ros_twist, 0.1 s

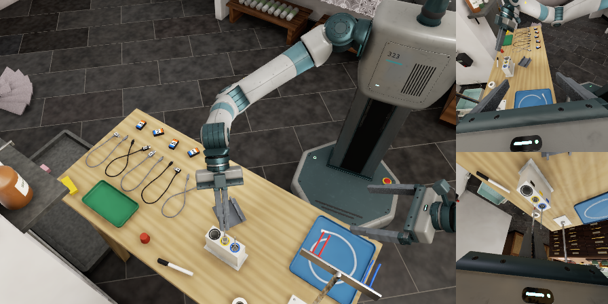R 784 -354 216, 61 36 -71, -51 86 0, 3. L 632 -16 310, -9 -79 -61, -99 13 -1, 128. Camera 1141 -159 1133, -53 -26 -81, -41 91 -2

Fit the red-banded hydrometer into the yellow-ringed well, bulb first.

right_twist: {linear: {x: 0.000, y: -0.001, z: -0.056}, angular: {x: 0.00, y: 0.00, z: 0.00}}
right_gripper: {position: 0.000}
left_twist: {linear: {x: 0.000, y: 0.000, z: 0.000}, angular: {x: 0.00, y: 0.00, z: 0.00}}
left_gripper: {position: 0.128}
